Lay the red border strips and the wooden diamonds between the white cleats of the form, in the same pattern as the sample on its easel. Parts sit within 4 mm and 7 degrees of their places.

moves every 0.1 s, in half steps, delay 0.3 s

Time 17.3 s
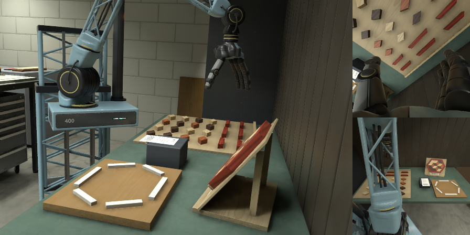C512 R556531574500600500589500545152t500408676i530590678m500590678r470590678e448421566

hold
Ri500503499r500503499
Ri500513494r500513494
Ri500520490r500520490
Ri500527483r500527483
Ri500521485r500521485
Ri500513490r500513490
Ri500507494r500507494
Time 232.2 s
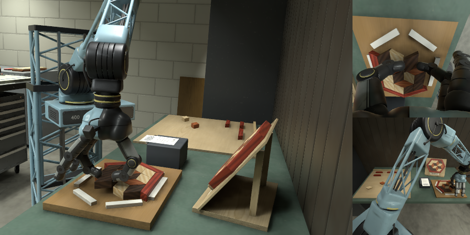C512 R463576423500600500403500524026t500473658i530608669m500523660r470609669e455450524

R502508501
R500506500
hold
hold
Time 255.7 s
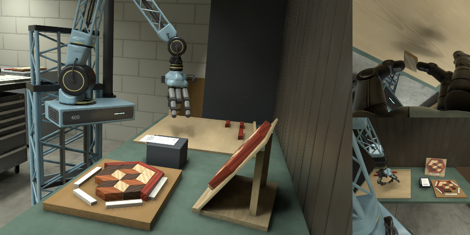C512 R501563585500600501523501403026t500473658i530608669m500522660r470608669e418413590

R466498369497552501500
R466498369497552501500
R466500369497552501500
R466500369497552501500
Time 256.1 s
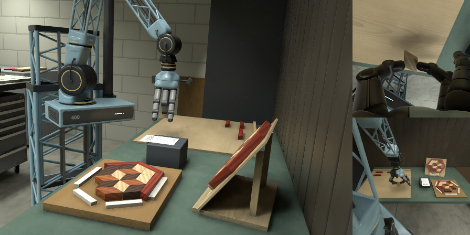C512 R493562558500600501485501401026t500473658i530608669m500522660r470608669e414412586

R466500369499552502500
R466500369499552502500
R466502369497552501500
R465502371497552501500e547516465
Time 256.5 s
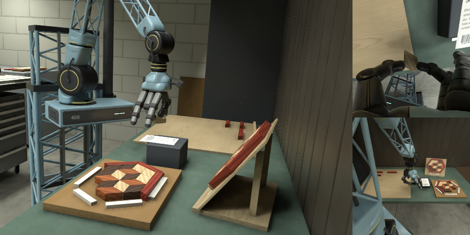C512 R485562531501600501449501414026t500473658i530608669m500522660r470608669e417413581

R465502371497552501500
R467504372497552501500
R465504371497552501500
R465506371497550501500
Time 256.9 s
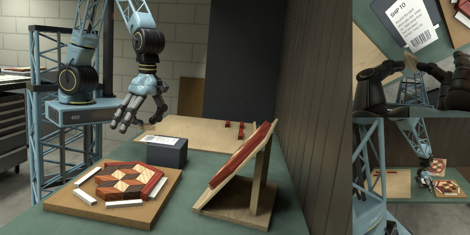C512 R476562501501600502418501443026t500473658i530608669m500522660r470608669e428417570

R465506371497550501500
R467508372500552500500
R465508371500548500500
R465512371497542501500
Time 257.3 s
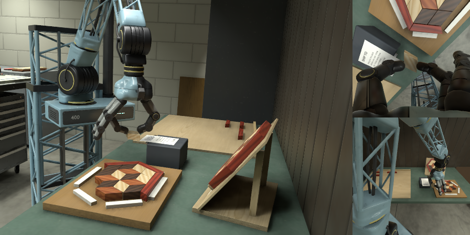C512 R468563473500600501402500478026t500473658i530608669m500522660r470608669e438424557

R467514377497534501500
R468518384498528499500
R470522398498520499500
R476526418
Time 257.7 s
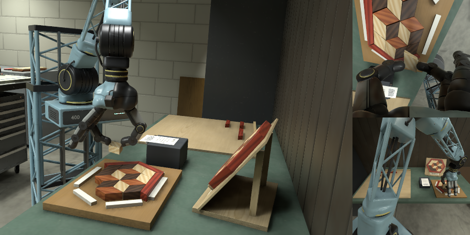C512 R461565450500600501400500508026t500473658i530608669m500522660r470608669e445432544

R487528448496502498500
R494528475
R498522495498500499500
hold
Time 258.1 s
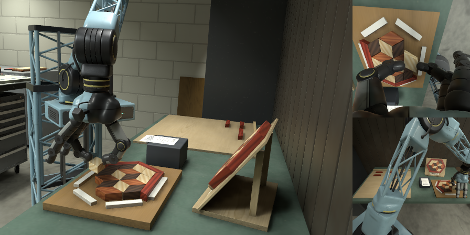C512 R454570427500600502403500523026t500473658i530608669m500522660r470608669e449444526

hold
hold
R500500500
hold
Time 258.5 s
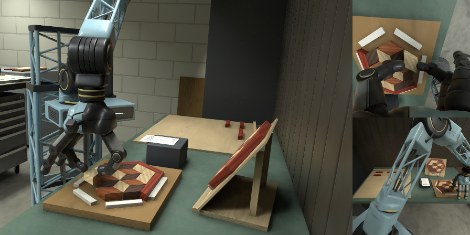C512 R454574425500600501403500524026t500473658i530608669m500522660r470608669e450446524

R500500500
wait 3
R502502501
R504504500500502500500
R504506500
R502508501
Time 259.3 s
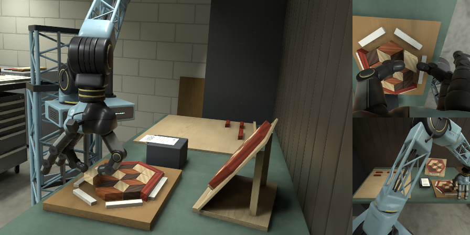C512 R454574425500600500403500524026t500473658i530608669m500522660r470608669e450446525

R502510501
R500510500
R500510500
R502510501
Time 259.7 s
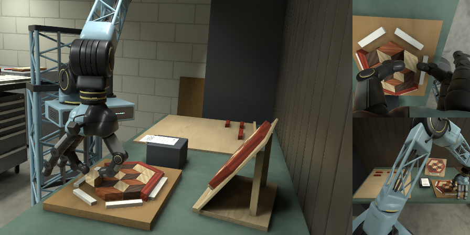C512 R455576425500600501403500524026t500473658i530608669m500522660r470608669e450446524

R504510502
R502510501
R500508500
R500506500
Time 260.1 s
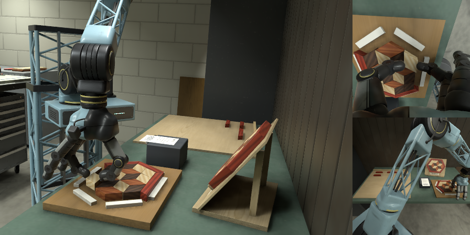C512 R455578425500600501403500524026t500473658i530608669m500522660r470608669e451447524

hold
hold
hold
Rt500501499m500498499
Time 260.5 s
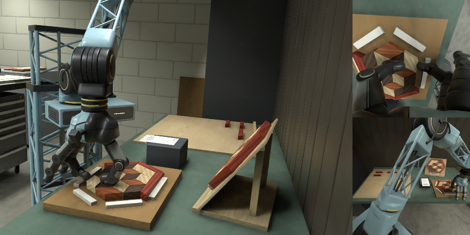C512 R455579425501600500403500524026t500473658i530608669m500523660r470608669e451448523

Rt500500501m500499500
Rt500499500m500501500
hold
Rt500498500m500502500
Rt500497500m500502500
Rt500495500m500504500
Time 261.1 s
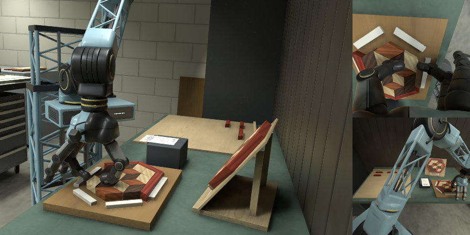C512 R455579425501600500403500524026t500473658i530608669m500523661r470608669e451448523

Rt500495500m500503500
hold
hold
hold
Rt500500501
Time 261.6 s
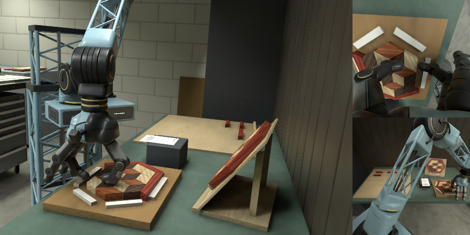C512 R455579425500600500403500524034t500469658i530608669m500527661r470608669e451448523

Rt500501501
hold
Rt500501500
R501492503t500501500
R505476509
R518464528t500504500i500516488m500496500r500516488
R537460559t500506500m500494500
R555464585
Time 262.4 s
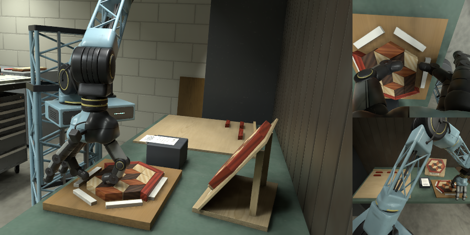C512 R455579425501600501403500524035t500468658i530608669m500527661r470608669e451448523

R565470601t500504500m500496500r500504496
R567478606t500503500
R569484607t500503499m500498499
R570486610t500499499
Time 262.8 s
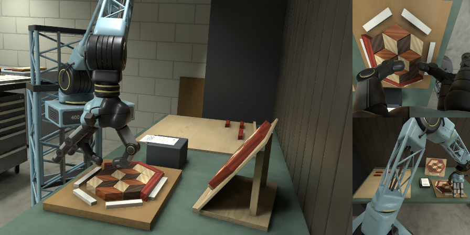C512 R463571436501600500403501524026t500473658i530623658m500522661r470623658e451440534

R570490610t500501499i500497503m500496498r500497503
R571492608t500501500i500501500m500499500r500501500
R571494608t500501500
R570494610t500502499i500498502m500498499r500497502
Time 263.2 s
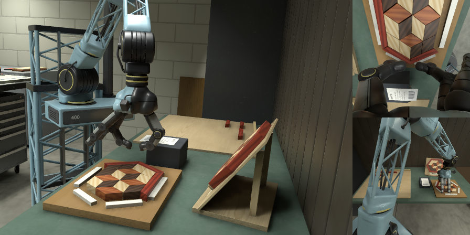C512 R479567461501600500403501525021t500475658i530624657m500520660r470624657e452431555

R570494610t500502500i500501499m500501500r500501499
R571494608
R570498610i500502498m500502501r500505496
R570498610r500503497
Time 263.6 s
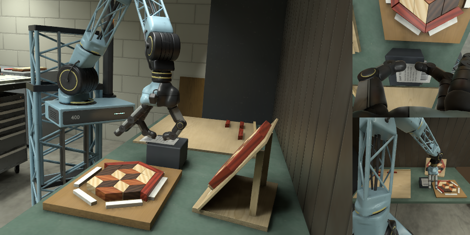C512 R495565484500600500403500525018t500477657i530623659m500518659r470620661e452427569

R570498610i500502498
R570498610500498500500
R570500610i500503497
R570500610
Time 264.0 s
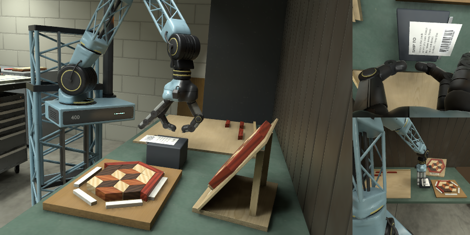C512 R510565507500600500403500525018t500478658i530623659m500519660r470624658e452426581

R568500609502500501500
R569500607
R571500608
R570502610
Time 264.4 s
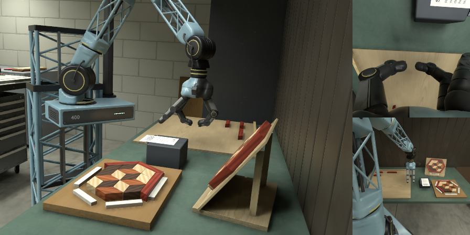C512 R526565530500600499403500524018t500478658i530622659m500519660r470625657e454426591

R570502610
R570502610
R568504609
R570504610
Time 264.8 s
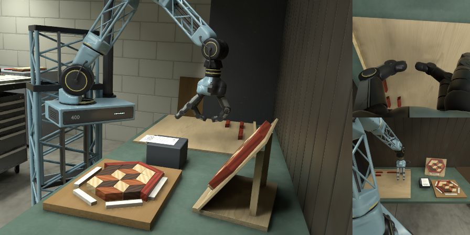C512 R541565553499600500403499524018t500478658i530622659m500519660r470625657e459430601

R568504609e532534559
R569506607e534546582
R570508610e535558600
R570510610e536568607
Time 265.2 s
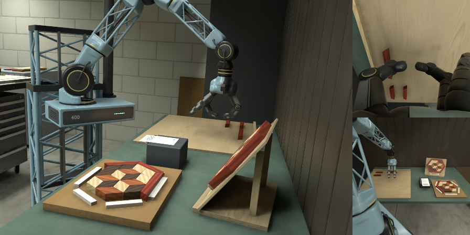C512 R556566576499600500403499524018t500478658i530622659m500519660r470625657e465436612

R569512607e535578609
R566514604e532586606
R561516597e530590598
R554520583e526590583
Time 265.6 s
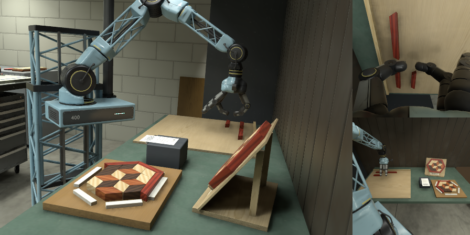C512 R570567596499600500403499524018t500478658i530622659m500519660r470625657e471445628

R544526567e522582566
R530530545e518566546
R516528523
R505520504
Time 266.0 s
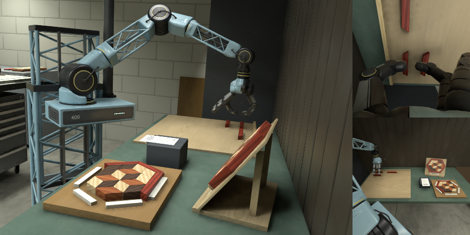C512 R583570616499600500403499524018t500478658i530622659m500519660r470625657e478464649

R502508496
hold
hold
hold
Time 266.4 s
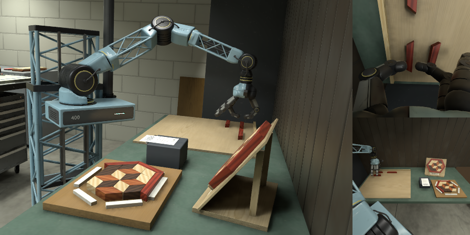C512 R588576623499600500403499524018t500478658i530622659m500519660r470625657e481474655

hold
R500512500
R501524503500498500500
R503528504
R503524504
R502518501
